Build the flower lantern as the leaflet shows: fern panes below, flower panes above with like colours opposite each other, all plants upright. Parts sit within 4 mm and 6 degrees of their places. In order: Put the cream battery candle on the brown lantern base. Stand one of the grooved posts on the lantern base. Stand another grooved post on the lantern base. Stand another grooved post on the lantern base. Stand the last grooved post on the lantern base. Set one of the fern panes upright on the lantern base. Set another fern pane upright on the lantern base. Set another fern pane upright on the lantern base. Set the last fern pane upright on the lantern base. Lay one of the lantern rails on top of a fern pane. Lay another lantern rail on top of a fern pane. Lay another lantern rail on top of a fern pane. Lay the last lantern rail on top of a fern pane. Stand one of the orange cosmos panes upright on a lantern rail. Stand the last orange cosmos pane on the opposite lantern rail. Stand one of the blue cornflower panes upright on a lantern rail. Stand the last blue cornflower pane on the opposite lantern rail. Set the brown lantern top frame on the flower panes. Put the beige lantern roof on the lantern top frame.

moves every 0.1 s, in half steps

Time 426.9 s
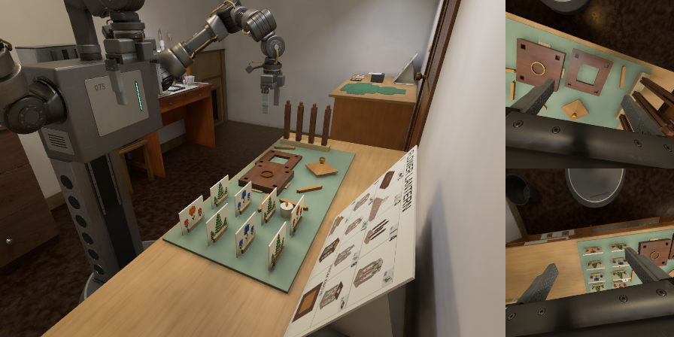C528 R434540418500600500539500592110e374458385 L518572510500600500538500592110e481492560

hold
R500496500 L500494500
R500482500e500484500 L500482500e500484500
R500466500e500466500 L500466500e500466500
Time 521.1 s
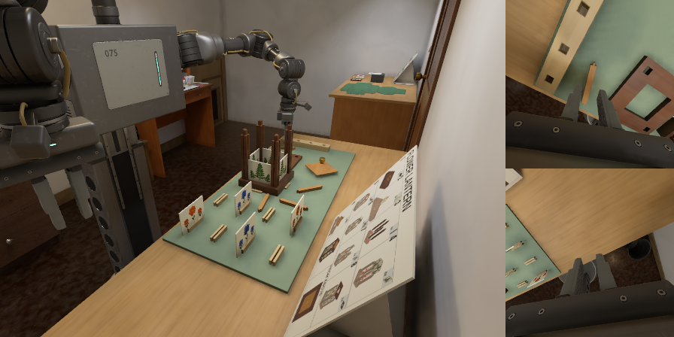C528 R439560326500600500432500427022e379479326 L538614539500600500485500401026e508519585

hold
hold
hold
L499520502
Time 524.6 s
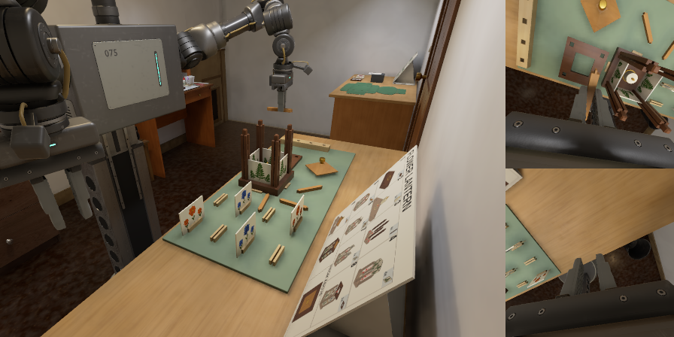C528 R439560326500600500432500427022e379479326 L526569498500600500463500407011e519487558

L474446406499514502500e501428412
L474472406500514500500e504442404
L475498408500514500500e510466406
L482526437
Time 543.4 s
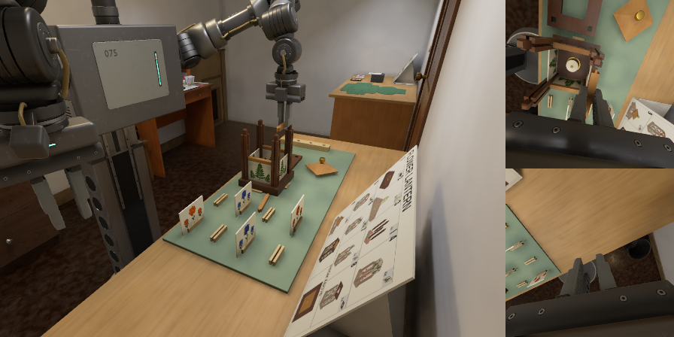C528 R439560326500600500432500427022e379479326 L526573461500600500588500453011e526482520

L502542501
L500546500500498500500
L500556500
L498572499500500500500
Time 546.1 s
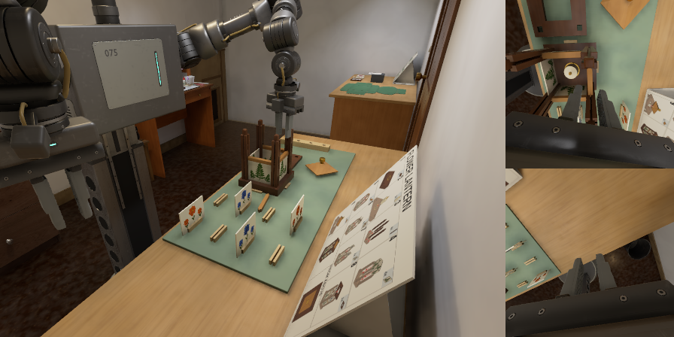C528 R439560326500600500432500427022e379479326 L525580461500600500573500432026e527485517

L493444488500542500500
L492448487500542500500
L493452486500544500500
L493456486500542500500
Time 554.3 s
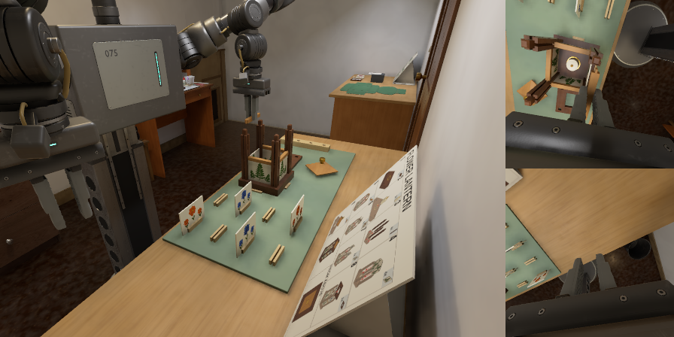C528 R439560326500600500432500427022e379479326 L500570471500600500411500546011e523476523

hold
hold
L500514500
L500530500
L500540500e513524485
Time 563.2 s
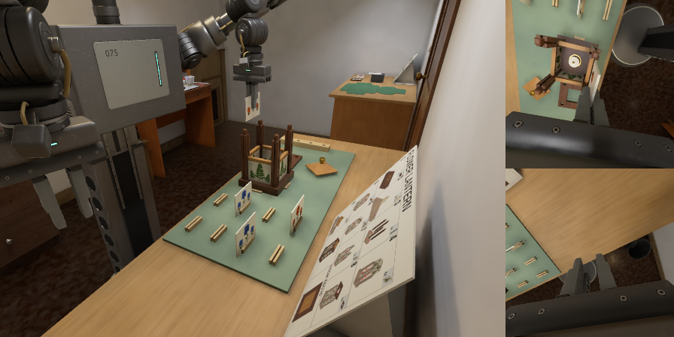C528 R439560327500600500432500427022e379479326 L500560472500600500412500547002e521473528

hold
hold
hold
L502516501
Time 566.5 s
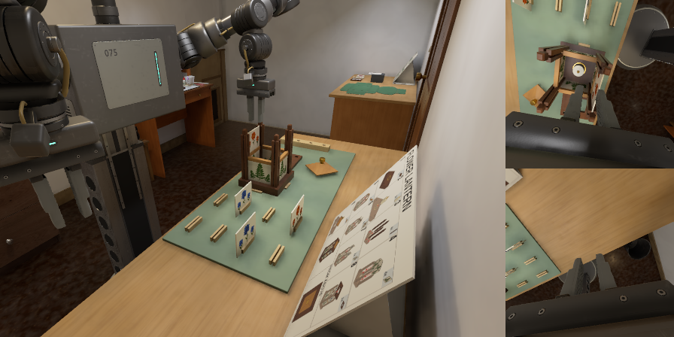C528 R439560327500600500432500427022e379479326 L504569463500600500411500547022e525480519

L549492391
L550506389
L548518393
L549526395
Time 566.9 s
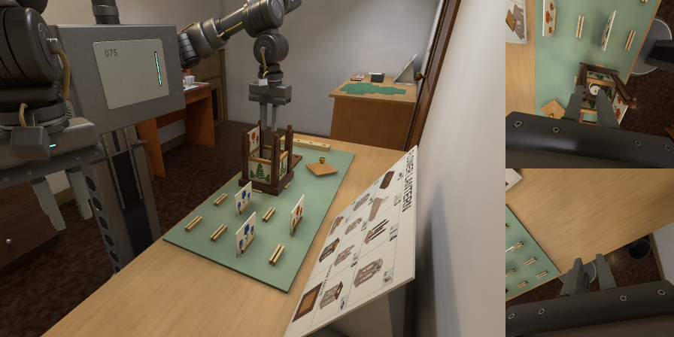C528 R439560326500600500432500427022e379479326 L514570442499600501411499547022e524481502

L548534397
L548540397e480532405
L546548399e475538401
L544558402
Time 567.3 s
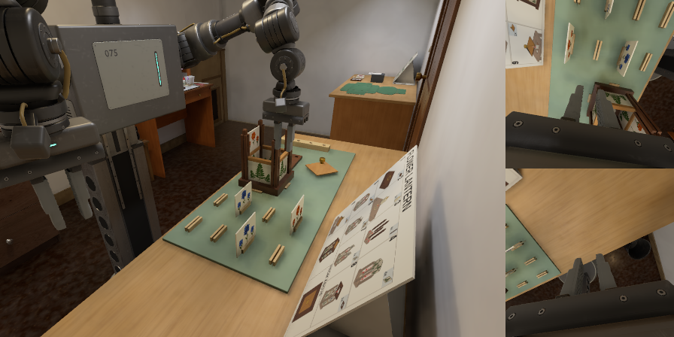C528 R439560326500600500432500427022e379479326 L523578422499600501411499546022e520487483

L542566408
L539578417
L532588430
L525590449
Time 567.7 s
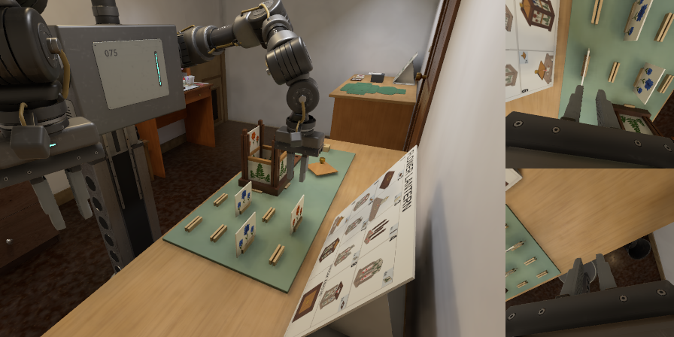C528 R439560326500600500432500427022e379479326 L530593406499600500412499547022e514500464

L516578470
L508554488
L501528498
hold
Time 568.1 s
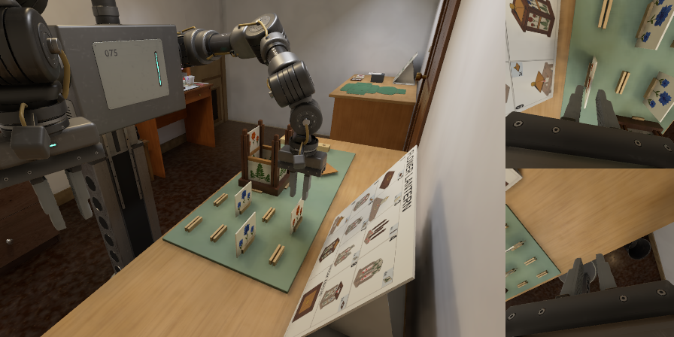C528 R439560326500600500432500427022e379479326 L531602404500600500411499547022e511509459

hold
L500500500
L500504500
L500528500
L499556502
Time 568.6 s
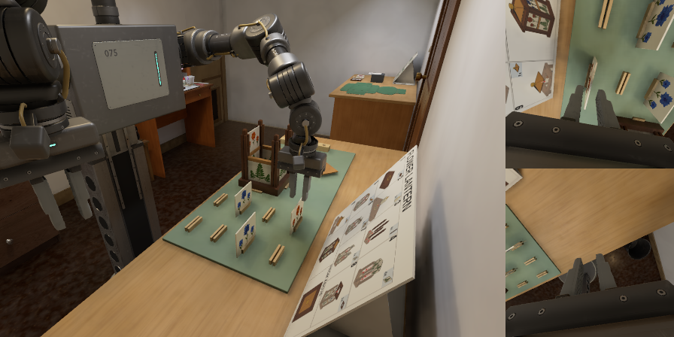C528 R439560326500600500432500427022e379479326 L531602404500600500412500547022e511510459

L497574501
L500570500
L500548500
L499524502
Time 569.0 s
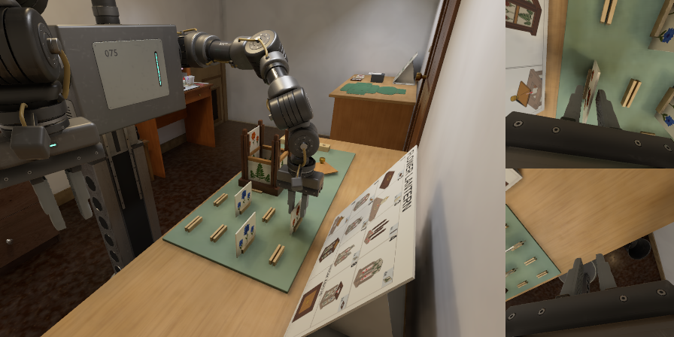C528 R439560326500600500432500427022e379479326 L531616404500600500412500547022e510520457

hold
hold
hold
L503500499500500500478
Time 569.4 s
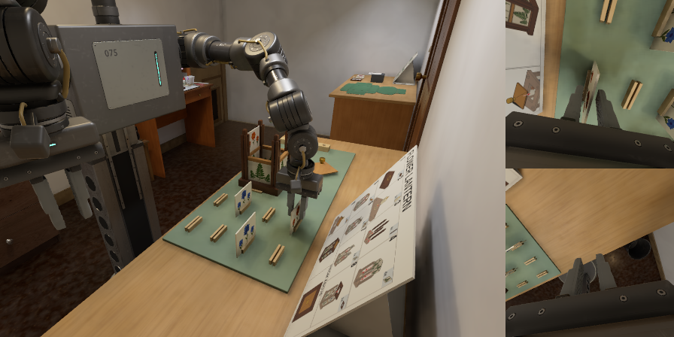C528 R439560326500600500432500427022e379479326 L531617404500600500412500547022e510520457

hold
L500500500
hold
hold
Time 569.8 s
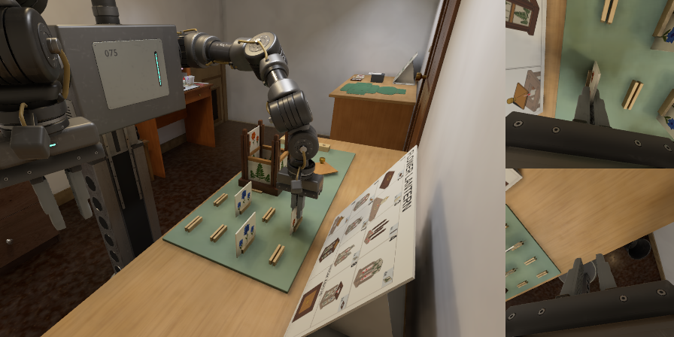C528 R439560326500600500432500427022e379479326 L531617404500600500412500547003e510521457

hold
hold
hold
L500470500
L499438502
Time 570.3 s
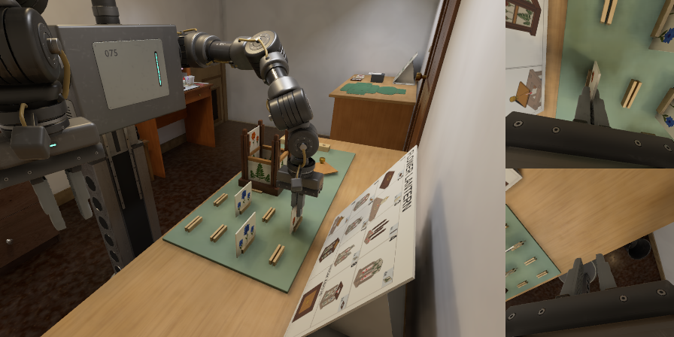C528 R439560326500600500432500427022e379479326 L531614404500600500411500547002e510519457

L499406504
L499392509
L500382514
L496384524
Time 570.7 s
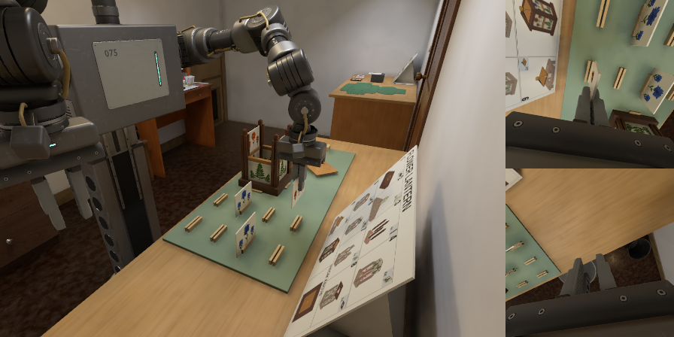C528 R439560326500600500432500427022e379479326 L531593405500600500412500547002e512505461

L496388538
L493394550
L494402566
L493410579
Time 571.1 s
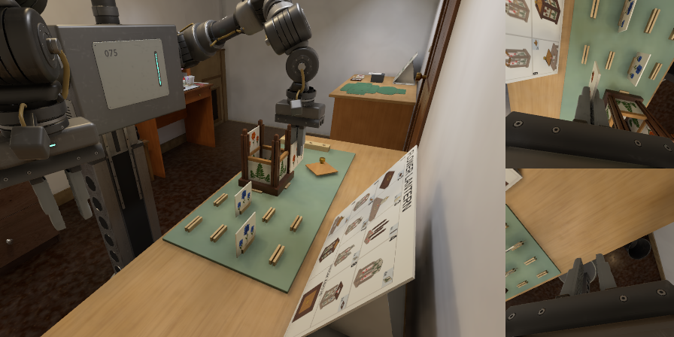C528 R439560326500600500432500427022e379479326 L529573416500600500412501547002e515489473

L491424593
L489438603
L489456610e513444610
L488468615e507450611
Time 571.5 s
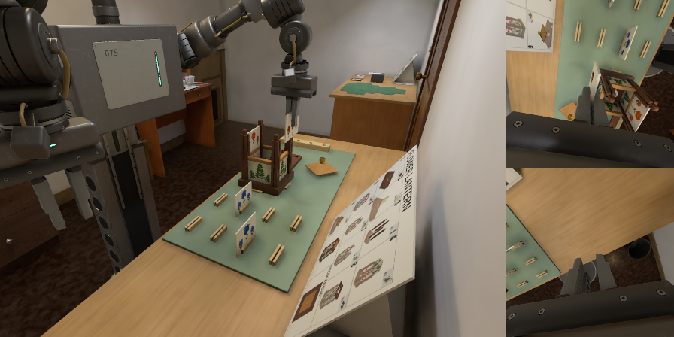C528 R439560326500600500432500427022e379479326 L527561436500600500412501547002e519477493

L486480618e508466614
L485490615
L490500597
L493504572
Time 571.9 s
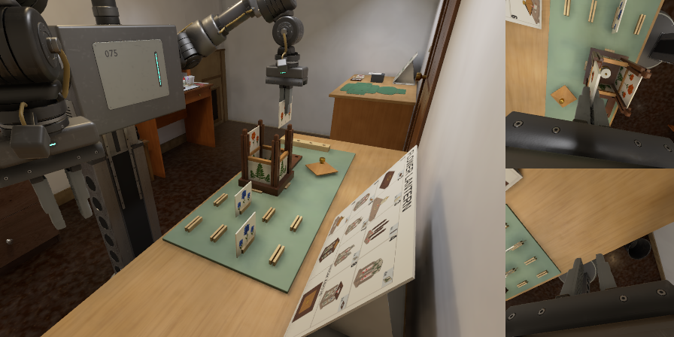C528 R439560327500600500432500427022e379479326 L525559454500600499412501547002e521473514

L496504538
L498502513
hold
hold
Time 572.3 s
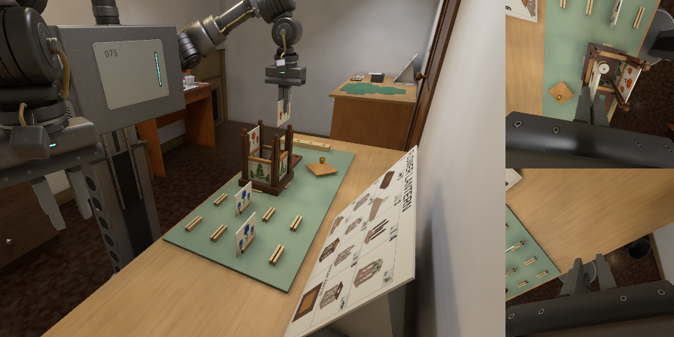C528 R439560326500600500432500427022e379479326 L525560459500600500412500547002e521473519

hold
L501518503
L500534500
L500544500
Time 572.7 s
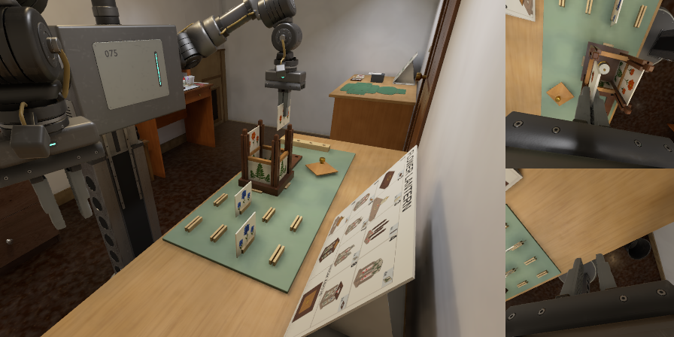C528 R439560327500600500432500427022e379479326 L525564459500600500411500547002e523475518

L501542498
L500542500
L499544502
L499562502
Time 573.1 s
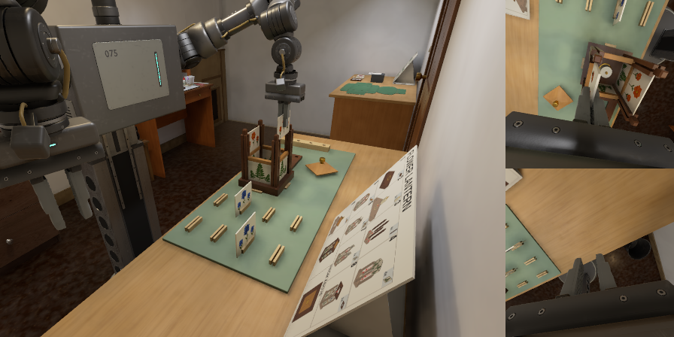C528 R439560326500600500432500427022e379479326 L525573459500600500411500547002e525480517

L500578500e518544483
L500582500e518546481
L500570500
L497544501
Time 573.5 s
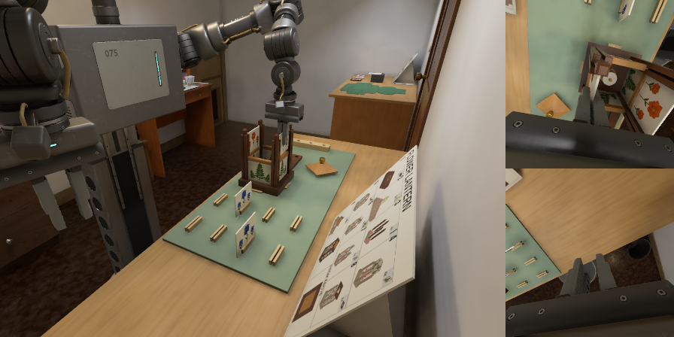C528 R439560326500600500432500427022e379479326 L525588459499600501411499547002e529489514

L497520501
hold
hold
L500500500
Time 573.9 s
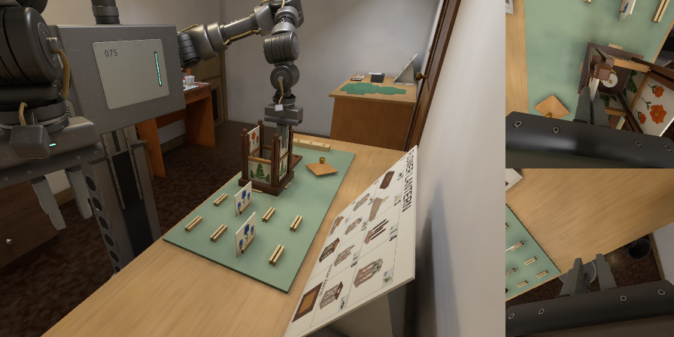C528 R439560326500600500432500427022e379479326 L525589459500600500412500547002e529491513

hold
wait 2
L500500500500500500520
hold
hold
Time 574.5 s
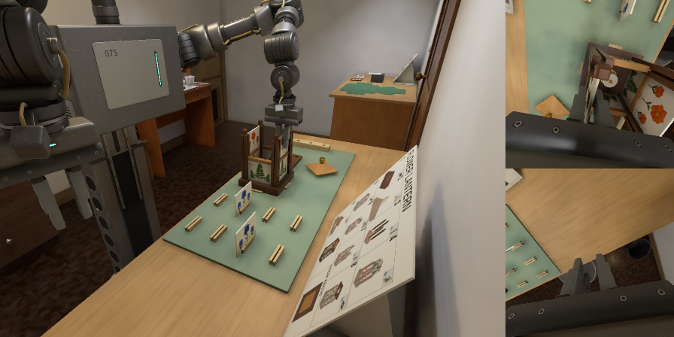C528 R439560326500600500432500427022e379479326 L525589459500600500412500547020e529491513

hold
L500484500
L500456500
L497426498
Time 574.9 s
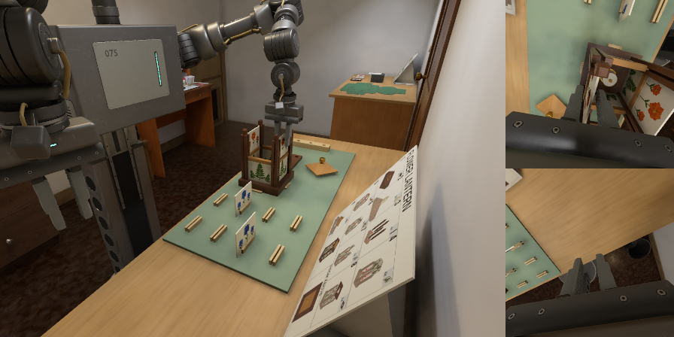C528 R439560326500600500432500427022e379479326 L525586459500600500412500547022e529489514

L493402493
L475408473
L452436446e472450452
L433474424
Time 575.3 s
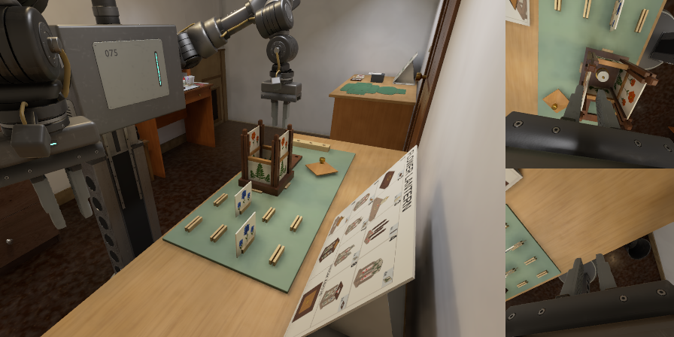C528 R439560327500600500432500427022e379479326 L520569454500600500411500547022e524478512

L427506412
L427532412
L429550419
L434564427
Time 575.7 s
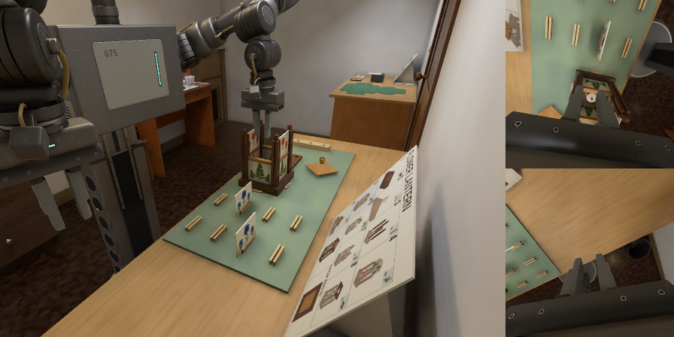C528 R439560326500600500432500427022e379479326 L506574437500600501412500547022e521480492

L441574434
L449586444
L459596453e487566426
L471594468
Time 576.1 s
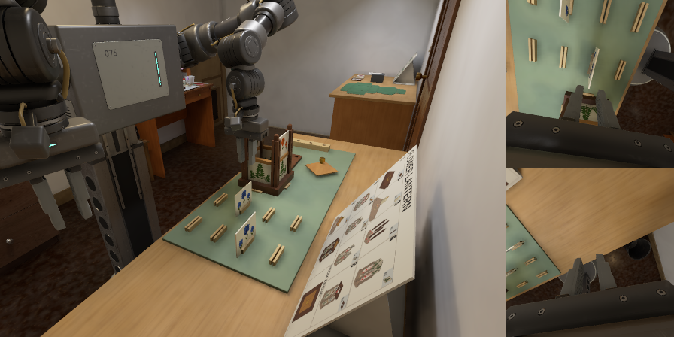C528 R439560326500600500432500427022e379479326 L496590426500600501411499547022e518492475

L483578482
L494552494
L499524502
hold
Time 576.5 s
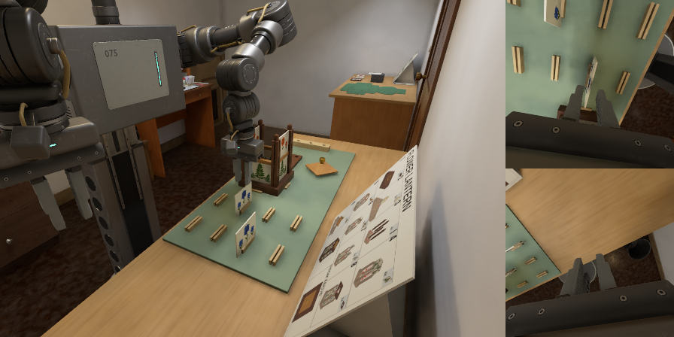C528 R439560326500600500432500427022e379479326 L494601423500600501411499547022e517500470

hold
hold
L498528499
L497556501
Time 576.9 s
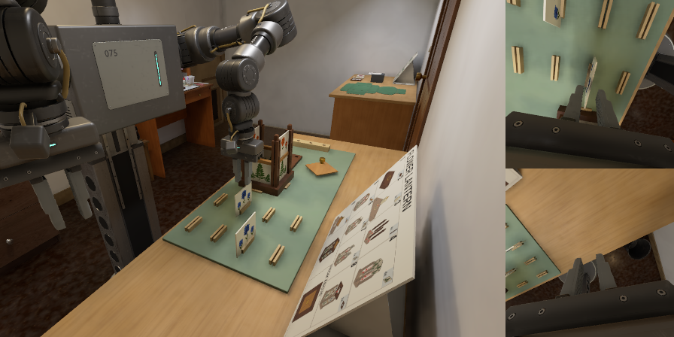C528 R439560326500600500432500427022e379479326 L493603423500600500412500547022e518501470

L497576501
L500572500
L500550500
L499524502
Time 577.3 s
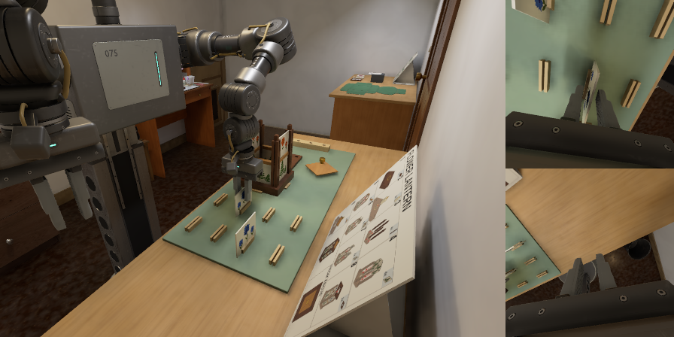C528 R439560326500600500432500427022e379479326 L493616423500600501412499547022e518512467

hold
hold
hold
L502500501500500500478
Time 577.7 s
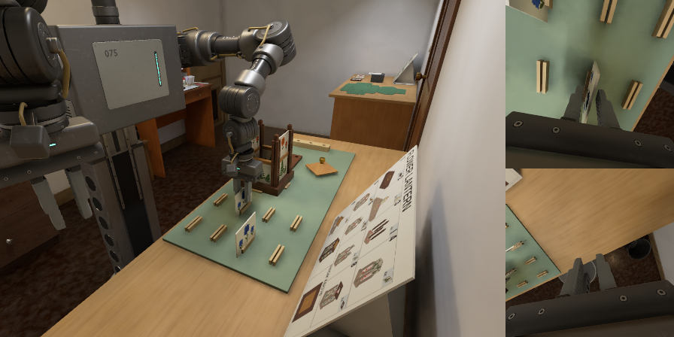C528 R439560326500600500432500427022e379479326 L493617424500600500412500547022e518513467

hold
L500500500
hold
hold
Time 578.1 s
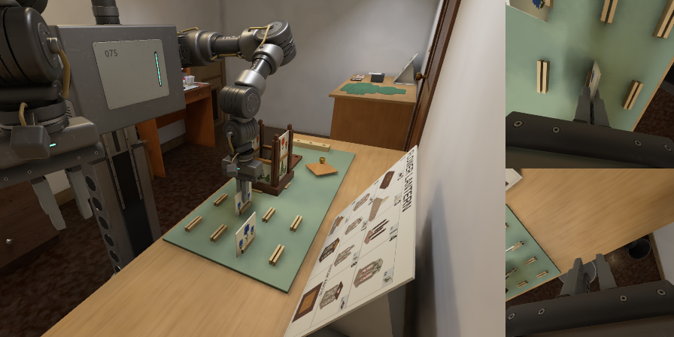C528 R439560326500600500432500427022e379479326 L493617424500600500412500547002e518513467

hold
L500472500
L500440500500498500500
L502408501500490500500e499424519
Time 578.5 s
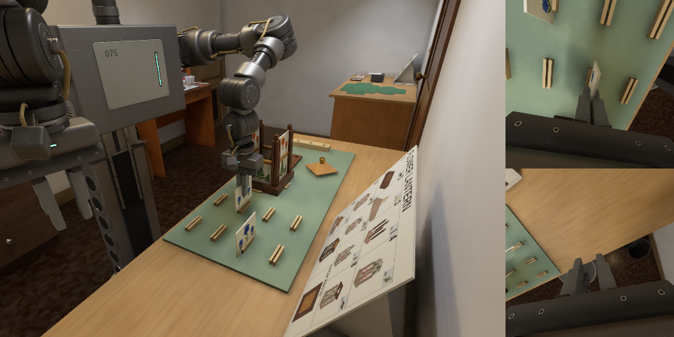C528 R439560326500600500432500427022e379479326 L493610423500600500411500546002e518509468

L499392504500482500500
L503386509500474500500
L507384512500470500500
L511388519500466500500
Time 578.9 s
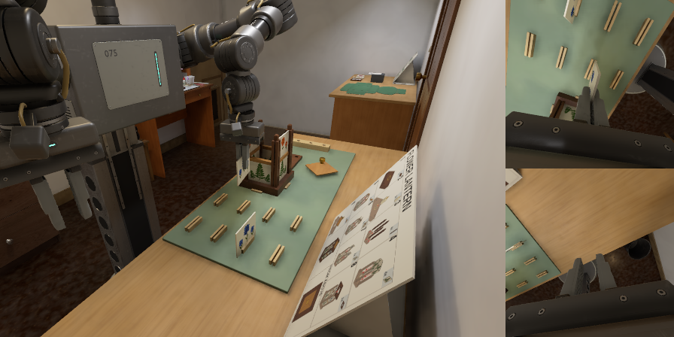C528 R439560326500600500432500427022e379479326 L494588425500600499404500529002e518493474

L512390525502462501500
L515398534502460501500
L518410538500460500500
L523424544500460500500
